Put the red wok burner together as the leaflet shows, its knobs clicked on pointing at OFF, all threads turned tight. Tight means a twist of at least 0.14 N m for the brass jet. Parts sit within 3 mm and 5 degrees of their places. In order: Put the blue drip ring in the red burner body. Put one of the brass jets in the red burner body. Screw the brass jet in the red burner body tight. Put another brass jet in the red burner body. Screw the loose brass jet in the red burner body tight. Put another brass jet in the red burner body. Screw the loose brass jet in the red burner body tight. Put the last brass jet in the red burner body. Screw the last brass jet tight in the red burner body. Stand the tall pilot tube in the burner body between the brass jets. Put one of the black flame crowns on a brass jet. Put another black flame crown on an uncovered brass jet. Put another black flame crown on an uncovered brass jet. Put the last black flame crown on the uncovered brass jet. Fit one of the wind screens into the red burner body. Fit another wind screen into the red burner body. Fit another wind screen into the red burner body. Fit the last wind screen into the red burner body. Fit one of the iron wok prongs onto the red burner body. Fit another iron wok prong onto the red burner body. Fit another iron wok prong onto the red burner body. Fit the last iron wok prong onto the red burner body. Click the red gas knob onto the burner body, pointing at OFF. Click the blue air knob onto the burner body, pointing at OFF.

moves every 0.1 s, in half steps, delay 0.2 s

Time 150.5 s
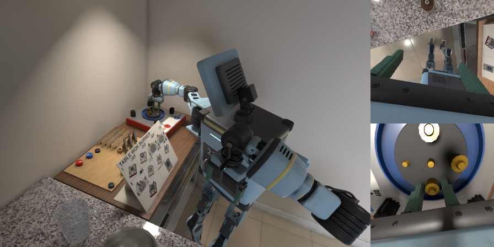C533 R465713623500600500405500530034e527650578 L545637366500600501435499576110e607606325

hold
hold
R500500500500502500500
R500500500500540500500
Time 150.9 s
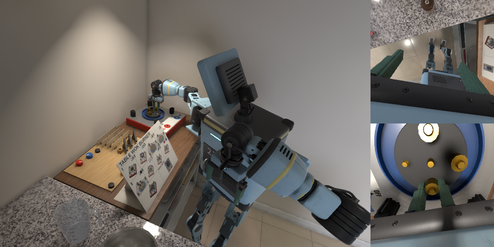C533 R465713623500600500405500531025e527651578 L545637366500600501435499576110e607606326

R500500500500586500500
R500500500499610503500e503504501
R500500500499618503490
R500500500500618500500e497506499
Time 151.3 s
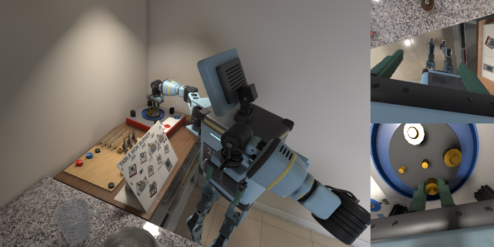C533 R465713623501600500426500567024e527651578 L545637366500600501435499576110e607606326

R498500501500616500500
R498500501501618502500
R498500501501618502500e503506501
R498500501501618502500
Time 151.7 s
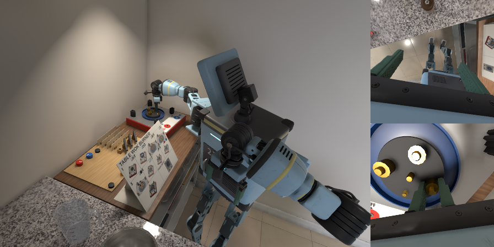C533 R465713622501600500505500600024e527651578 L545637366500600501435499576110e607606326

R498500501501616502500
R499500503501616502500e503506498
R499500503501618502500
R499500503501618502500e502508499
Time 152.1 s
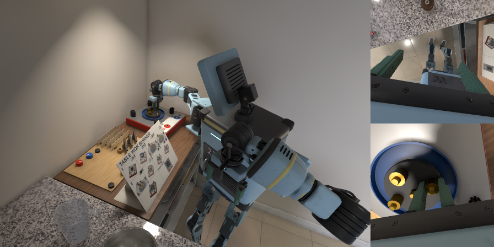C533 R465713622501600500581500559024e527653578 L545637366500600501435499576110e607606326

R499500503501618502500
R499500503501618502500
R499500503501616502500e502508499
R499500503501618502500
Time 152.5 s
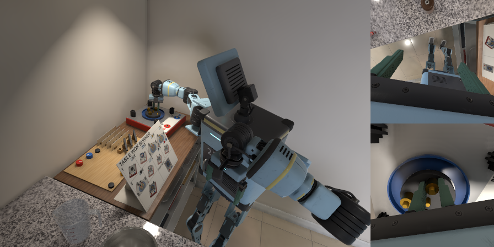C533 R465713622501600499597499474024e526653578 L545637366500600501435499576110e607606326

R501500502501614502500
R501500502501578502500e503506501
R501500502500534500500
R500500500500510500500
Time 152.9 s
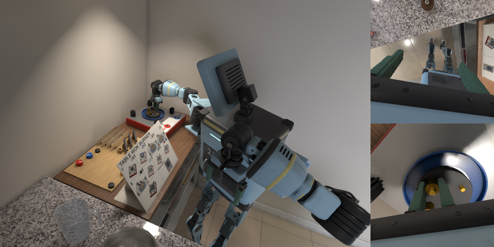C533 R465713623500600500547500412025e527655577 L545637366500600501435499576110e607606325

hold
R498500501500502500514
hold
R500500500
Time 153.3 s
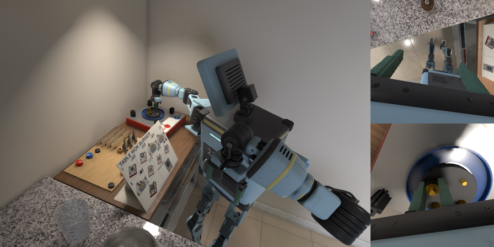C533 R465713623500600500540500408026e527655577 L545637366500600501435499576110e607606325

hold
R500498500
R500480500
R500456500
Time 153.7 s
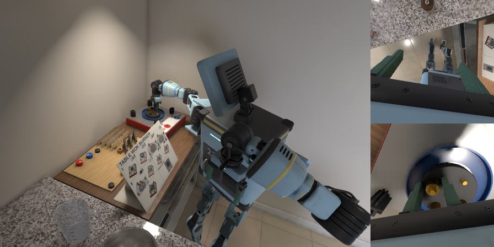C533 R465713623500600500540500408038e527655577 L545637366500600501435499576110e607606325

R502448499
R499452496
R493462468500486500500e516492502
R486472430500468500500e528502503
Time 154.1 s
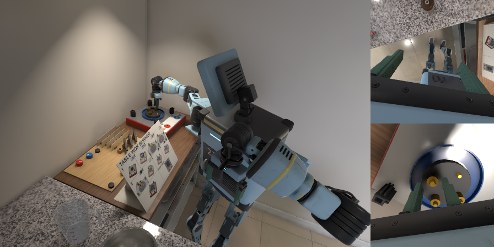C533 R465703622500600500540500408038e527650578 L545637366500600501435499576110e607606325

R480488398500454500500e531506503
R476504379500446500500e524510500
R476514371499444498500e514512500
R476516367497442499500e502510499
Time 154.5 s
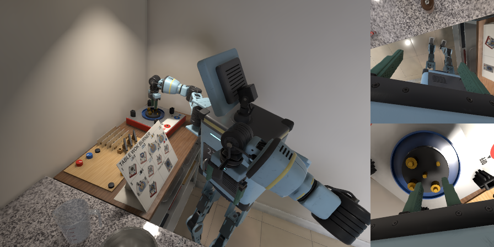C533 R461699602500600501566501425038e533651578 L545637366500600501435499576110e607606326

R474516368497442499500e490508499
R474516368499442498500e474504498
R474514368497442499500e464504497
R474516368497442499500e456500496
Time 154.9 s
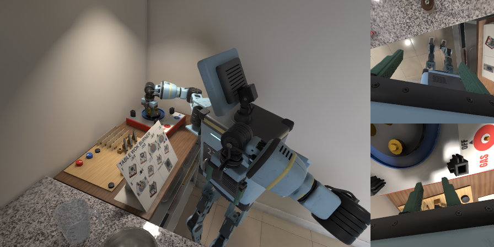C533 R455702574500600501592500460038e531653578 L545637366500600501435499576110e607606326

R475514370498442501500e444498492
R475514370500442500500e435498489
R475514370500444500500e424494484
R475514370499444498500e415490478
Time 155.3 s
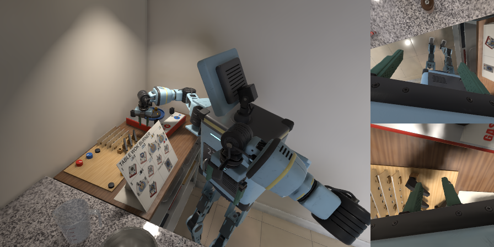C533 R450706545500600500600500504038e519652577 L545637366500600501435499576110e607606326

R475514370497444499500e406486467
R475514372498444501500e402482458
R476514371500442500500e402482450
R476514371500442500500
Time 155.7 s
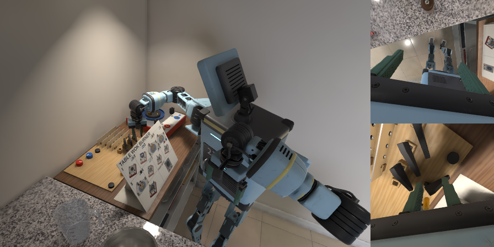C533 R444709517500600500589500545038e499649570 L545637366500600501435499576110e607606326

R476514371497444499500
R475512370497444499500
R476514374500446500500e410478406
R476514379498448501500e422478401
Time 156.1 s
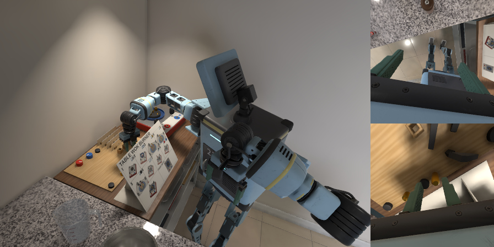C533 R438712488501600500561500579038e477645553 L545637366500600501435499576110e606606325

R481522400498456501500e442486414
R489538430500468500500
R493528461498484501500
hold
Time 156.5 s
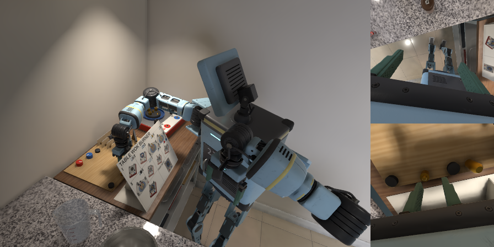C533 R434717466501600500532500595038e463642534 L545637366500600501435499576110e607605326

hold
R498498501
R500502500500500500500
R500516500
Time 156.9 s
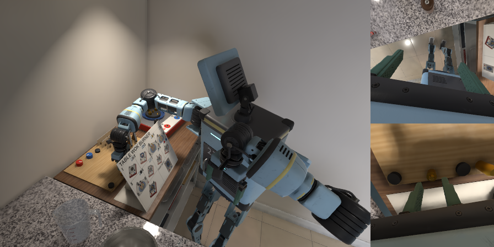C533 R434719465500600500530500595038e462643533 L545637366500600501435499576110e607606326

R499536498
R500546500
R500546500
R500540500
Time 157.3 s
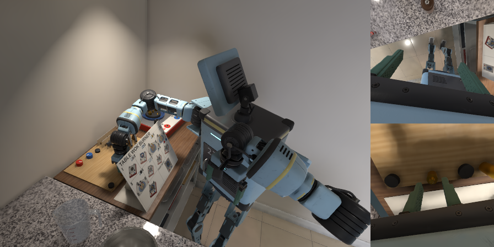C533 R434725465501600500530500595038e461645531 L545637366500600501435499576110e607606326

R500532500501498502500
R500518500
R500506500
hold
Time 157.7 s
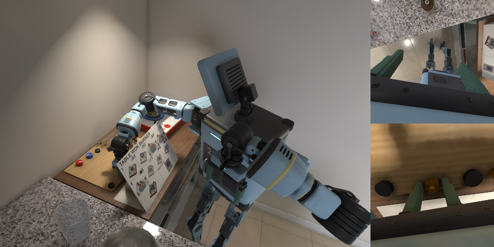C533 R434732465500600501530500596038e461647529 L545637366500600501435499576110e607606326

hold
R500500500500500500479
hold
hold
hold
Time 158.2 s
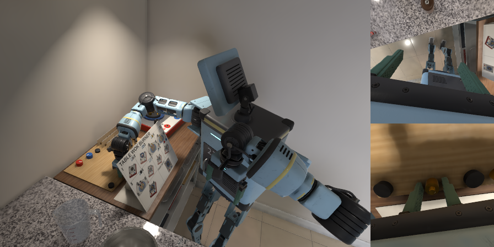C533 R434732465500600500530500596029e461647529 L545637366500600501435499576110e607606326

R500496500
R501466509500490500492
R500428522500478500500
R502420557500460500500
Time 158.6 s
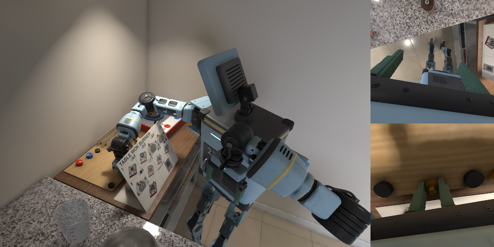C533 R434731465500600501529499596024e461646531 L545637366500600501435499576110e607606326

R505434593500446500500
R507458618500438500500
R507476625500436500500
R509484629502436499500
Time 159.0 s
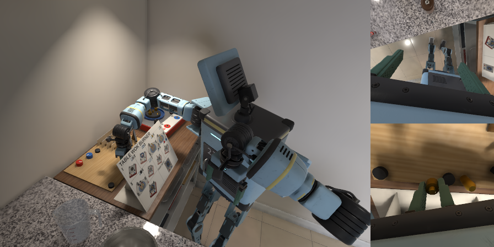C533 R435716480499600500496500600024e472644548 L545637366500600501435499576110e607606326

R512486629502436499500e587520579
R518486628502436499500e591524567
R524486626500436500500e594524557
R527484626500436500500
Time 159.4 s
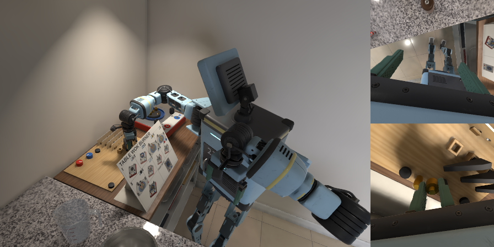C533 R437712508500600500450500586024e492648565 L545637366500600501435499576110e607606326

R531488626503436501500
R532484623501436502500e589510532
R535486624502436499500e584508525
R539486623502436499500e580500519
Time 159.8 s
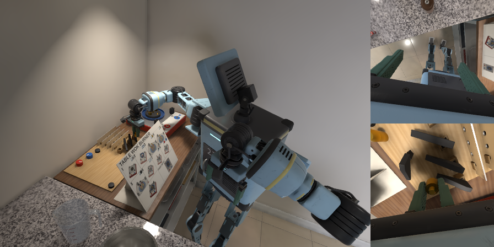C533 R444709536500600500415500553024e513651575 L545637366500600501435499576110e607606326

R541486622502436499500e575496515
R541484622500436500500e567494510
R542484621500436500500e559492506
R542488621503434501500e550492503
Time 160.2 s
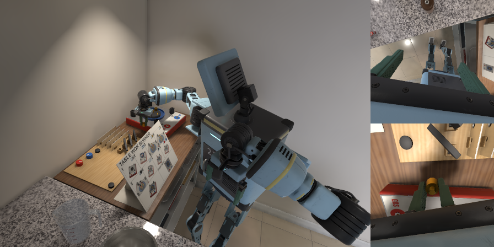C533 R453706563500600499400500508024e529651578 L545637366500600501435499576110e607605326

R541486619503436501500e542490501
R541484619502438499500e530488502
R540488613502440499500e519490499
R534504593502450499500e507496500
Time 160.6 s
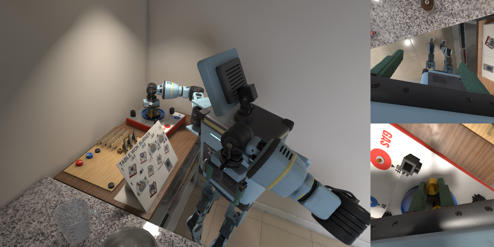C533 R463703589500600500408500461024e539649579 L545637366500600501435499576110e607606326

R525520570502462499500e503504498
R511518538501478502500
R503508512
hold
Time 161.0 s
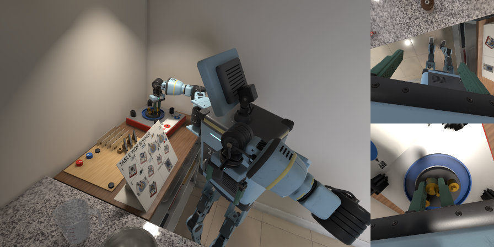C533 R469704608500600500426500433024e540649579 L545637366500600501435499576110e607606325

hold
hold
hold
R500508500
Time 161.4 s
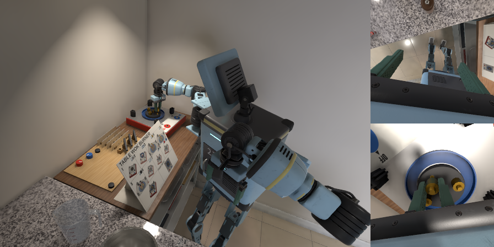C533 R470705608500600500427500432024e540649579 L545637366500600501435499576110e607606325

R500514500
R498516501
R498518501
R500516500
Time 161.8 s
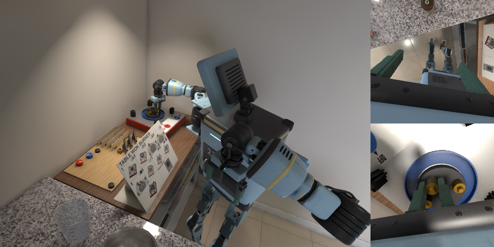C533 R469707608500600500427500432024e540650578 L545637366500600501435499576110e607606325

R500514500
R502514499
R500514500500508500500
R500508500500548500500e498508501
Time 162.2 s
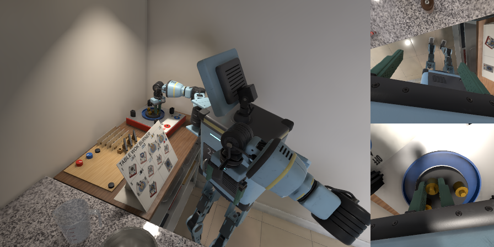C533 R469711608500600500427500432024e540651578 L545637366500600501435499576110e607606325

R500504500500588500500e500510500
R500504500500608500500
R499504498500614500500e499510498
R498504501498614501500
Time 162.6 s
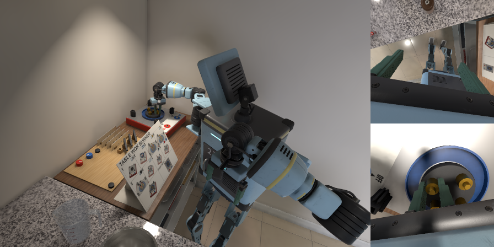C533 R469711608500600500402500481024e540652578 L545637366500600501435499576110e607606326

R498504501498612501500e499510498
R498504501500612500500
R498504501498614501500e499512498
R498504501499614503500
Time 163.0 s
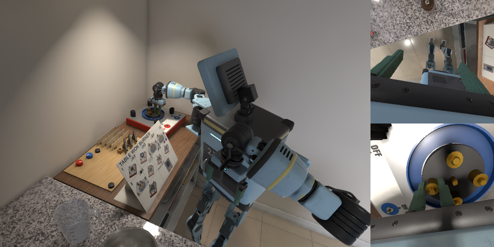C533 R469711608501600500420500561024e539653578 L545637366500600501435499576110e607606325

R498504501500614500500e501514497
R498502501500614500500
R498502501501612502500e503514498
R499502503501612502500
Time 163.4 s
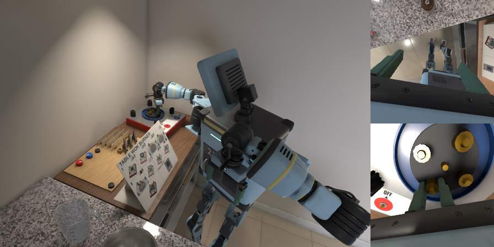C533 R469711608500600500494500600024e539656578 L545637366500600501435499576110e607606325

R499502503499614503500e499516498
R499502503501614502500
R499502503500612500500e498518497
R499502503499612503500
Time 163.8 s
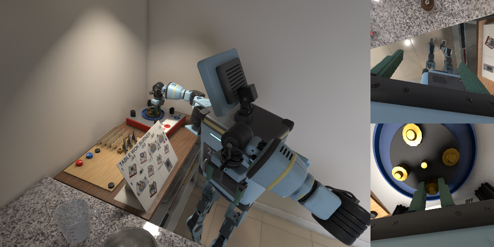C533 R469712608500600500570500571024e539658577 L545637366500600501435499576110e607606325

R499502503501614502500e498518497
R499500503500614500500
R499500503499612503500e499518496
R501500502501612502500
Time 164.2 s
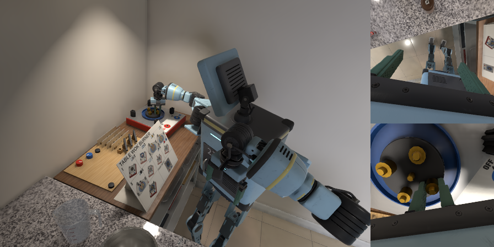C533 R469712608500600500600500493024e539662577 L545637366500600501435499576110e607606325

R501500502501612502500e497522495
R501500502499612503500
R501500502499612503500e496526493
R501498502500612500500
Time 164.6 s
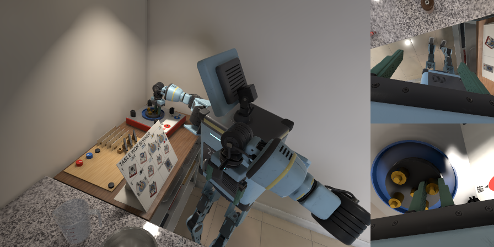C533 R469712608500600500561500421024e538666576 L545637366500600501435499576110e607606326

R501498502500604500500
R501498502501564502500e497516495
R501498502500522500500
hold
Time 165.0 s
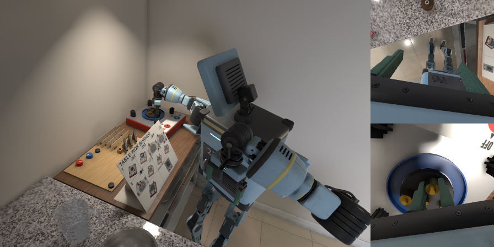C533 R469712608500600500496500400024e537670575 L545637366500600501435499576110e607606326

hold
R501498502500500500510
hold
hold
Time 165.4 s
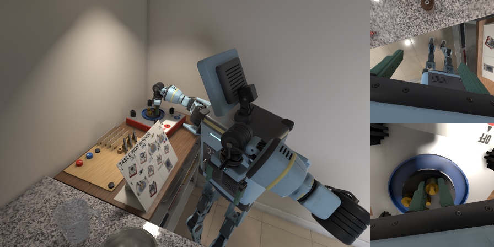C533 R469712608500600500494500400024e536671574 L545637366500600501435499576110e607606326

hold
R499500498500490500500
R497502499500452500500
R498502501502410499500
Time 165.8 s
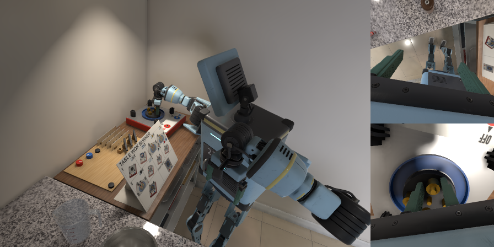C533 R470712608500600500497500400034e537670574 L545637366500600501435499576110e607606326

R500502500502390499500e512460511
R499500498500388500500
R500500500500386500500
R500500500500388500500e505484504
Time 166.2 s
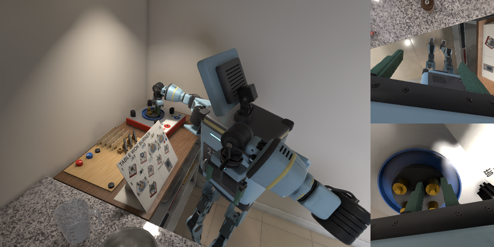C533 R469712608500600500566500425034e538663577 L545637366500600501435499576110e607606326

R500500500500388500500
R500500500500386500500e499490503
R500500500502386499500
R499500498500388500500e501488502
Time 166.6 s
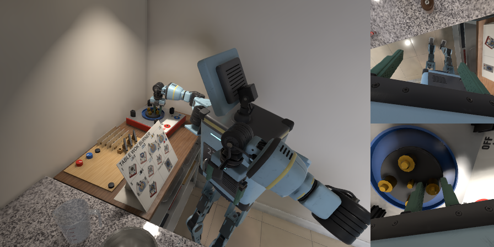C533 R469712609500600500600500501034e539659577 L545637366500600501435499576110e607606326

R500500500500388500500
R500502500500386500500e501490502
R500500500502386499500
R500500500500388500500e501492502
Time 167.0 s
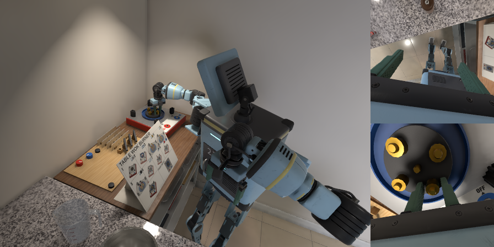C533 R469712608500600500565500576034e539656578 L545637366500600501435499576110e607606326

R502500499500386500500
R501500502500386500500e503490501
R501500502502388499500e500494500
R500500500500388500500
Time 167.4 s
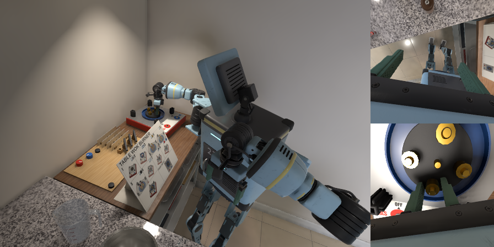C533 R469712608500600500485500599034e540654578 L545637366500600501435499576110e607606326

R500500500500386500500e500494500
R500500500500388500500
R499500498500388500500e500494500
R500500500502394499500
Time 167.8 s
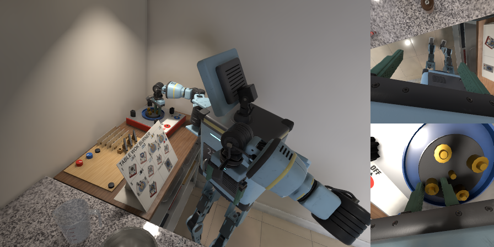C533 R469712608500600500416500554034e539652578 L545637366500600501435499576110e607606325

R500500500502434499500
R500500500500476500500
hold
hold
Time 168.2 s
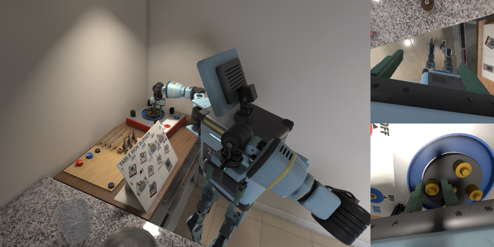C533 R469712608500600500400500505034e539651578 L545637366500600501435499576110e607606325

R500500500500502500482
hold
hold
hold
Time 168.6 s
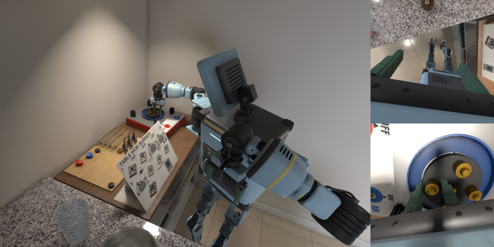C533 R469712608500600500400500506025e539651578 L545637366500600501435499576110e607606325

R500500500500506500500
R500500500500546500491e500510500
R500500500500592500500
R500500500498610501500e500510500
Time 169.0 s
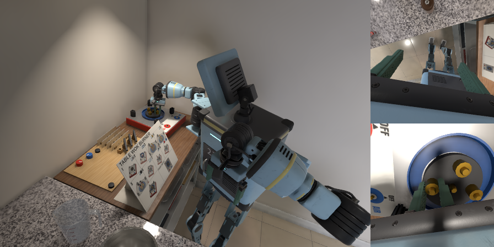C533 R469712608500600500402500520024e540652578 L545637366500600501435499576110e607606326

R500500500498614501500
R500500500498616501500e499510498
R498500501500614500500
R498500501500614500500e499512498
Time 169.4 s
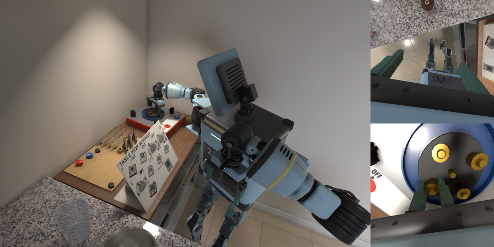C533 R470712608500600500451500587024e539653578 L545637366500600501435499576110e607606326

R498500501499614503500
R498500501499614503500e502512499
R498500501500614500500
R498500501500614500500e501510497
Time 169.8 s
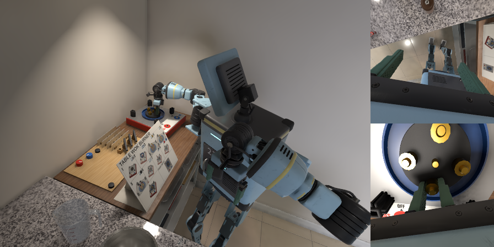C533 R470712608500600500534500594024e539656578 L545637366500600501435499576110e607606326

R498500501499614503500
R498500501499614503500e501516497
R498500501501614502500
R498500501501616502500e501516497
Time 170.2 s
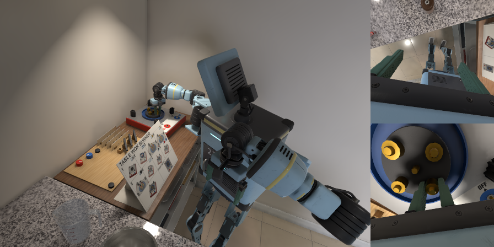C533 R470712608500600500594500535024e539658578 L545637366500600501435499576110e607606326

R499500503499614503500
R499498503499614503500e498518497
R499498503501614502500
R499498503501614502500e499518496
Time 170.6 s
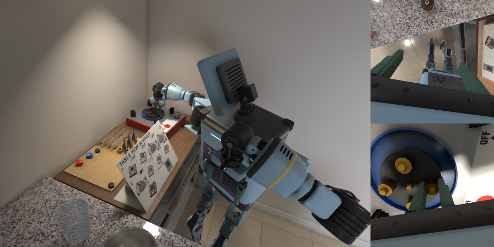C533 R469712608501600500588499452024e539661577 L545637366500600501435499576110e607606326

R499498503501614502500
R499498503501614502500e497522495
R499498503501606502500
R499498503501568502500
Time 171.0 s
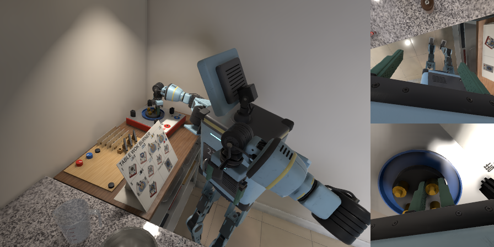C533 R469712608501600500520499402024e538665576 L545637366500600501435499576110e607606326

R499498503501524502500
hold
hold
R500500500500500500500
